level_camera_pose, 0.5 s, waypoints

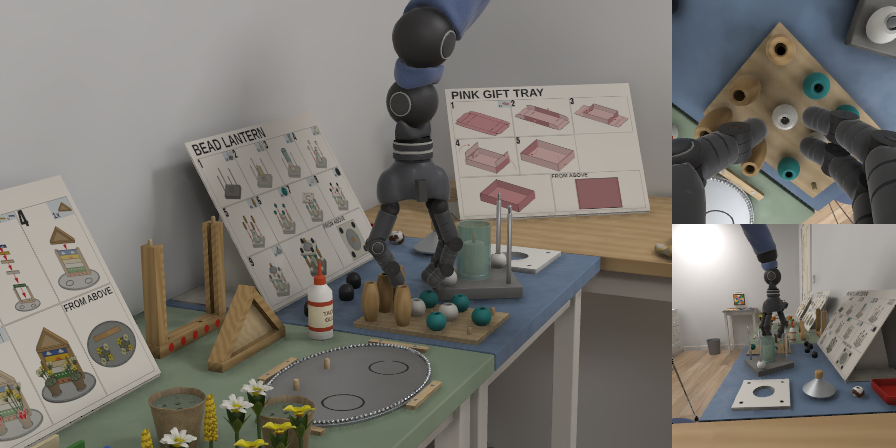R 111 464 1647, 1 100 0, 98 -1 22, 30, tips 0 -27 177, 15 26 178, -15 26 178. Base. Camera 538, 0 23 97, 100 2 0
R528616662501600500598499522030t500500500i500500500m500500500 B500500500

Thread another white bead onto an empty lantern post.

R528627661500600499598500522030i500499500
